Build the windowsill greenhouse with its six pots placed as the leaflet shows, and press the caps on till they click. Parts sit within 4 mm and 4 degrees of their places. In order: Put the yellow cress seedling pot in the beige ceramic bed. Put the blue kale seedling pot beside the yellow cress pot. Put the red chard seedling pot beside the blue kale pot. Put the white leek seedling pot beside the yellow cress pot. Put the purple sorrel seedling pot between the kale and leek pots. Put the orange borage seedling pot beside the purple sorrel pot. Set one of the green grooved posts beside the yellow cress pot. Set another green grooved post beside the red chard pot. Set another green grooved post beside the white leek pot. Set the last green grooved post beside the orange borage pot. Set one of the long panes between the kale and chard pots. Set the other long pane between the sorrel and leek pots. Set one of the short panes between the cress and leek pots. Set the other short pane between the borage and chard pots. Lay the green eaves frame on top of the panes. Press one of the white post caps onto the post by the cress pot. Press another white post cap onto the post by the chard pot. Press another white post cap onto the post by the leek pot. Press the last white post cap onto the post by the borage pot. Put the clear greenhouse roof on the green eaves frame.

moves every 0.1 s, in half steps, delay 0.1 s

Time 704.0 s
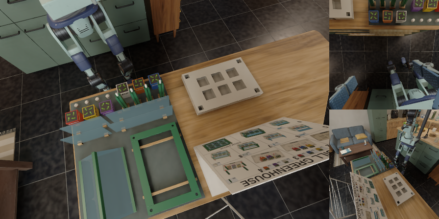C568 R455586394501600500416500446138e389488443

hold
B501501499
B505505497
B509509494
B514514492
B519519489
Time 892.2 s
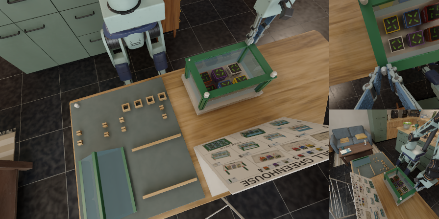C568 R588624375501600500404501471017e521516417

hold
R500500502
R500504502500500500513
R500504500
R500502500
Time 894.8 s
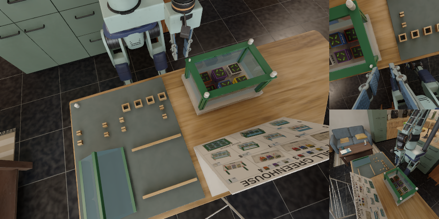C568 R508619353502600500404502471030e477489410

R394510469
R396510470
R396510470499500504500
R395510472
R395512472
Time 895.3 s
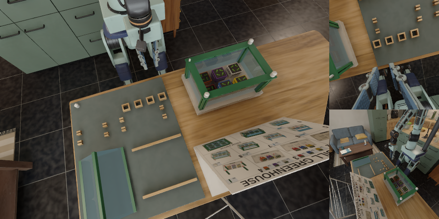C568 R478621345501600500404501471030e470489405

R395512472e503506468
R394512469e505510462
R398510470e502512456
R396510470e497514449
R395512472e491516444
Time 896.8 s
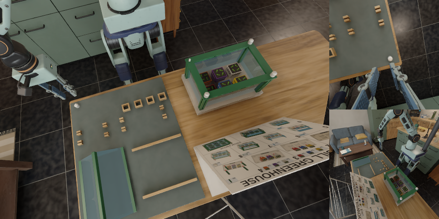C568 R395639321501600500404501471033e448511359

R481566495e471538467
R496546497e485524481
R502524500e493512491
R502508500498500500500e498502498
hold
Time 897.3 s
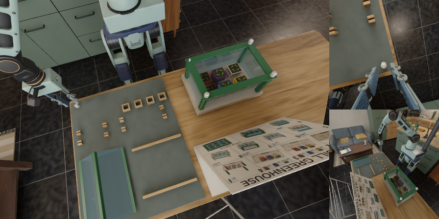C568 R392650321500600499404500471033e444517353

hold
R502512500
R502524500
R500534500500498500500
R500536500
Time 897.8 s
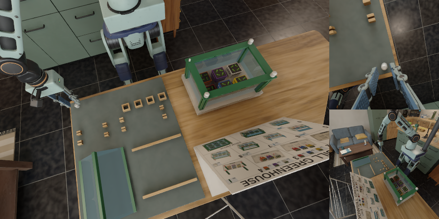C568 R393654321500600499404500471033e442520352

R500532500
R500522498
R500512500
hold
hold
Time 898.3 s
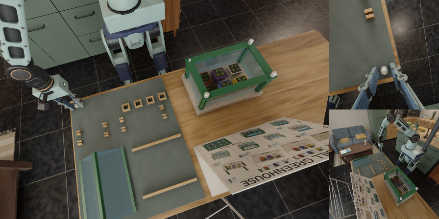C568 R393660321500600499404500470033e440523350

R500500500500500500476
hold
hold
hold
hold
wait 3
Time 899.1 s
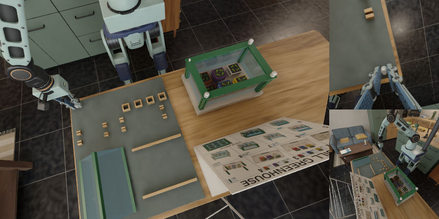C568 R393660321500600499404500470017e440523350

hold
hold
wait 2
R502480500
R504458501
R517436505
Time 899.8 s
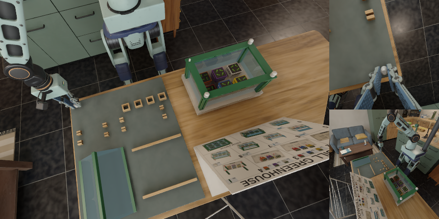C568 R393655321500600499404500470017e442520352

R537422508
R560426515e563448545
R578442520e567452548
R591458524
R597468525
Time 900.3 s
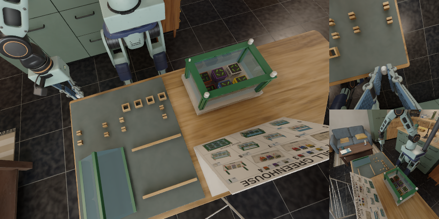C568 R410638325500600498404500471017e457505366

R601476526502500500500
R603478526
R601480528
R601480526
R597480525
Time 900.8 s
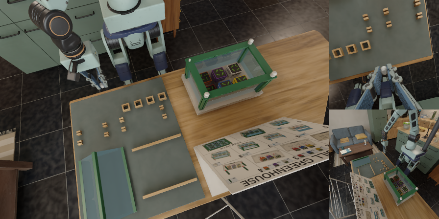C568 R438632333500600499404499471017e469496382

R603480526e530480560
R603480528e525484557
R603480526e515484555
R601482526e508488550
R601480526e504490545
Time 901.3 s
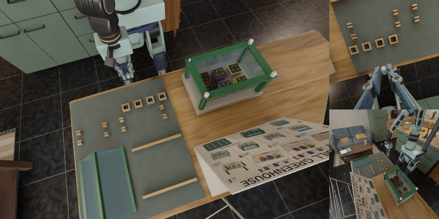C568 R466626340500600499404499470017e475491399

R601480526e503490541
R603480526e504492535
R603480528e505496531
R601480528501500496500e510498526
R601480526e515500521
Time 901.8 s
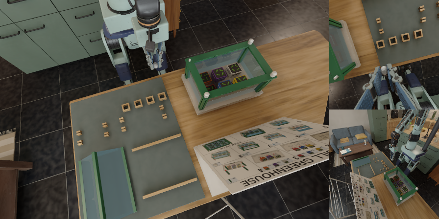C568 R494621348500600500404500470017e477490408

R603482526
R599486525
R593490524
R575496521
R551506513
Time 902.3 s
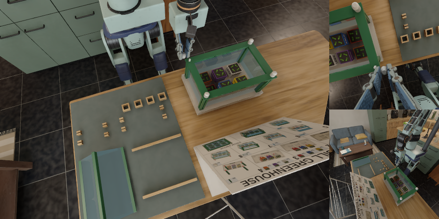C568 R520617354500600500404500471017e484491412

R525518506
R508524501
R500516500
hold
R498500500
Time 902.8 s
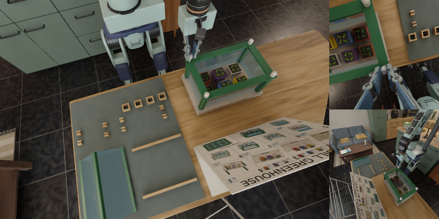C568 R523621355501600500404501471017e488493411

hold
R500502500
R498510500
R498518500
R500522500
R500522500
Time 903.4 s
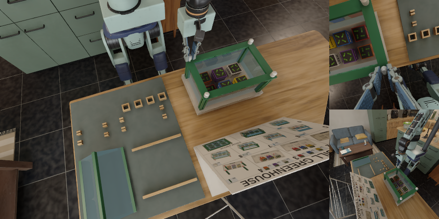C568 R523624355501600500404501471017e491494410

R500522500
R498524500
hold
hold
R500512502
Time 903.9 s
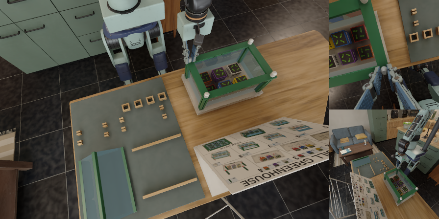C568 R523626355502600500404502470017e492495409

R500504502
R500496502
R500490502
R500490500
hold
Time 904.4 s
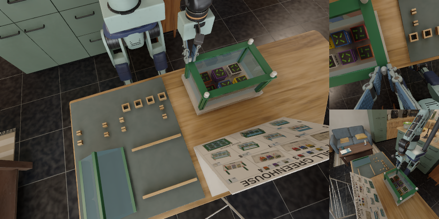C568 R523625355501600500404501471017e491494410

hold
R498500500
R498504500500500500513
hold
hold
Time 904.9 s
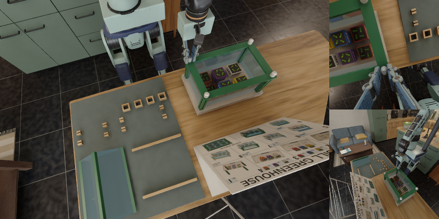C568 R523625355501600500404501471026e491495410

hold
hold
hold
R500482500
R497462495
R485450479498500500500
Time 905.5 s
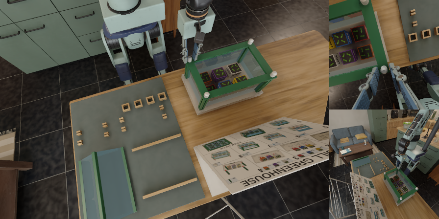C568 R523621355501600500404501471030e488493411

R471450458e471488503
R454464435496500499500e483496491
R444482423496502499500
R438496412496502499500
R434506411494500499500
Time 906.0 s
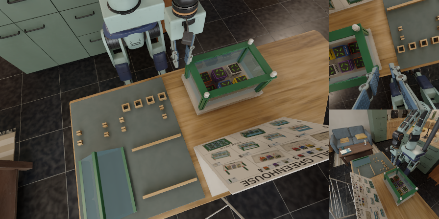C568 R510613337502600497404501471030e484492406

R434510411
R436510414494500499500
R438512412492500499500
R440512414492500499500
R438510412492500499500e506524442
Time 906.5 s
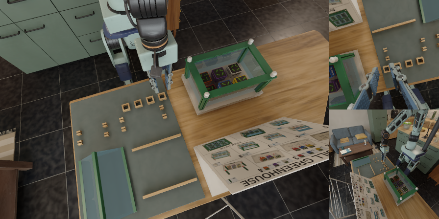C568 R493616313504600492404501471030e486497391

R436512412492500499500
R436512412492500499500
R436510412492500499500
R438510414492500499500
R438510414492500499500
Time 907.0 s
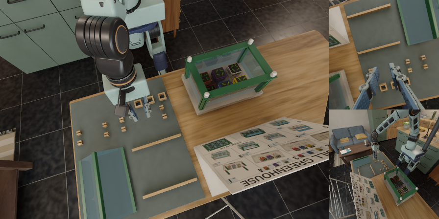C568 R475619288505599486404501470030e484506373

R436512412492500499500
R436512410492502499500e474544437
R440510413492502497500e472546440
R438510414492500497500e464550441
R438512414492500499500
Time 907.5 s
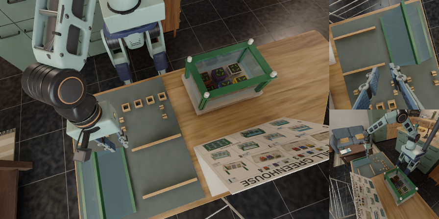C568 R456622262507598480404501471030e475519355

R438512412492500499500
R440514413492500499500
R439518416492500499500
R451526431
R464530447
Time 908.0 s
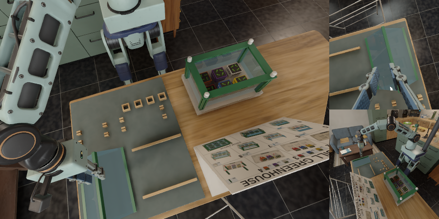C568 R441627242508597477405501470030e460539339

R483530471496502499500
R495528491
R500518498
hold
hold
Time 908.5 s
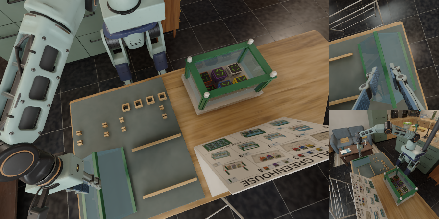C568 R439633238508597475404500471030e457545337

hold
R502512500
R502528500
R502538500500498500500
R500542500
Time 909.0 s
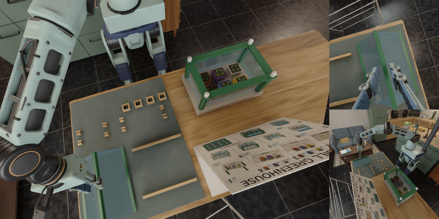C568 R439638238508596475404500470030e458547336

R498536500
R500528500
R500512500
hold
hold
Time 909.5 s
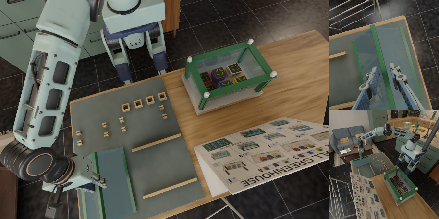C568 R439644238508596475404500470030e457550335

R502500500498500500476
hold
hold
hold
hold
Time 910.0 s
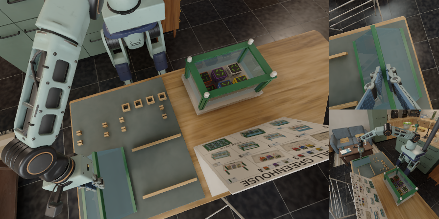C568 R439643238508596474404500470012e457549335

hold
hold
hold
R500480500
R500458502
R505426515e520454516
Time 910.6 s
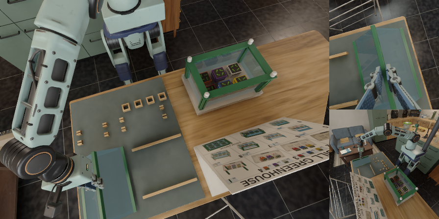C568 R439640238508596474404500470011e458547336

R513410533500500500500e527428531
R523414555e533410544
R530430574
R540448584
R545460589502502500500
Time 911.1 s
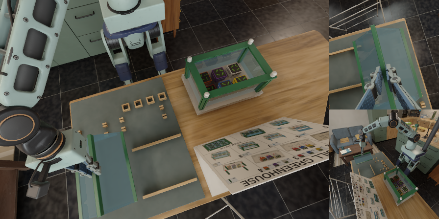C568 R446620254508596473404500471011e467522350

R551470594502510500500
R554474597502520500500
R557474591504526501500
R558476585504530501500
R561476584502530498500
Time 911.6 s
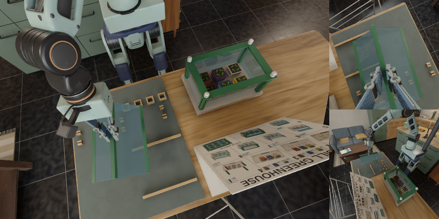C568 R461613279502596473400500490011e480505373

R567476585500532498500e544468585
R569476581502534500500
R576476578502534500500
R578474574502534500500
R577474570500536500500
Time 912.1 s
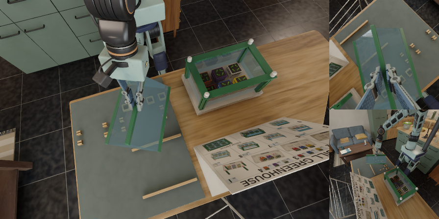C568 R480607302494596474402500522011e491498396

R582476567500536500500
R586476568500536500500e551510572
R587476562500536500500e554520566
R589476558500536500500
R592476554500536500500
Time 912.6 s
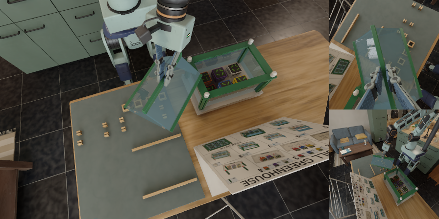C568 R503601320486597478416500555011e503501416

R592476553500536500500
R595478549500536500500
R595478547500534500500
R598478545500534500500
R600480542498534500500e546546518
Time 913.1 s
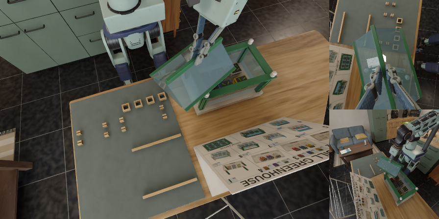C568 R529595333479597485440499580011e516511425

R603482538498532500500e545548508
R601484536500530498500e541546497
R602496534500528498500e541546487
R596512529500526500500e538548482
R577534522500520500500e533548483
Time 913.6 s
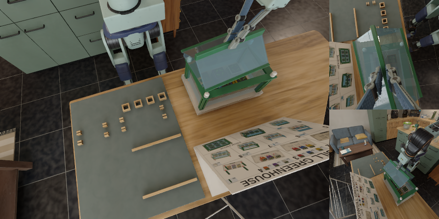C568 R556593343475596491466499594011e528524424

R551550513500512498500
R525552506
R508540501
R500522500
hold
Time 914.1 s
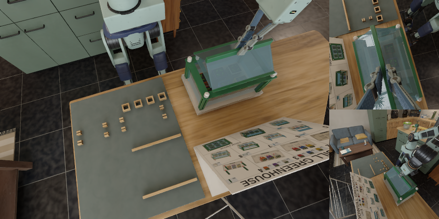C568 R563604345475597493471499596011e532531423

hold
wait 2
R498508502498502500500
R498516502
R500518502
R500518500
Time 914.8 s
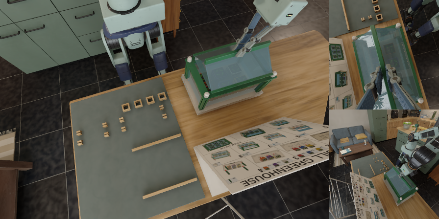C568 R563607345475597492471500596011e533532424

R500518500
R500514500
R500506500
hold
hold
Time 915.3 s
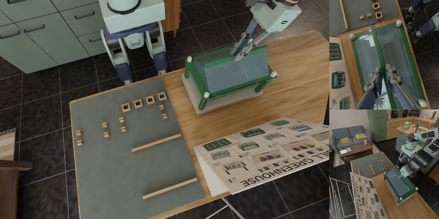C568 R563611345475597492471500596011e533533424

R500502500500500500512
hold
hold
hold
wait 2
R500480500500500500507
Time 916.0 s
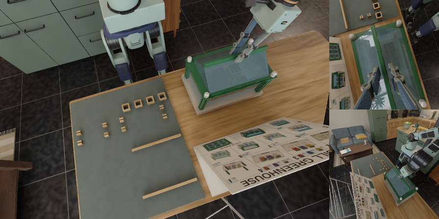C568 R563611345475597492471500596024e533533424

R498458502500500500526
R491442507
R480436513500500500540e483474517
R468442521500500500530e479470529
R459452527500500502540e472464534
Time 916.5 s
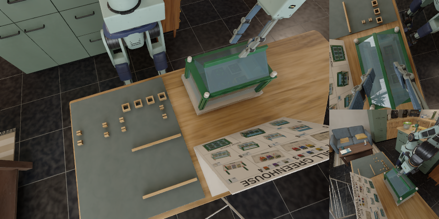C568 R560598347476597492471500596067e529526427

R454458529500500502529e470462535
R454460529500502502539
R454462529
R457466527500500502525
R468472521
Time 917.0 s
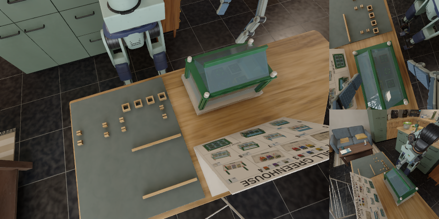C568 R547587355475597492472501596132e519515437

R480482513
R491492507
R496498501502500500500
hold
hold
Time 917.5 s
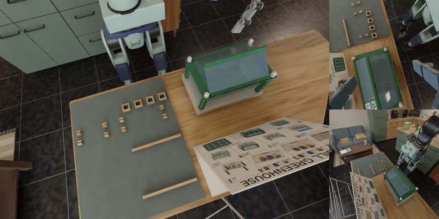C568 R543584358475597492471501596138e517513439

hold
hold
hold
hold
hold
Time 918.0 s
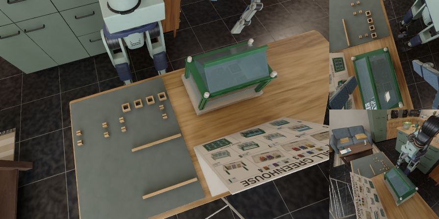C568 R543584357475597492472500596138e517513439

hold
hold
hold
hold
hold
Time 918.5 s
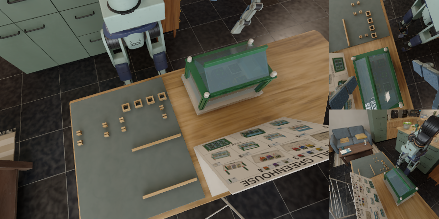C568 R543584357475597492472500596138e517513439

done
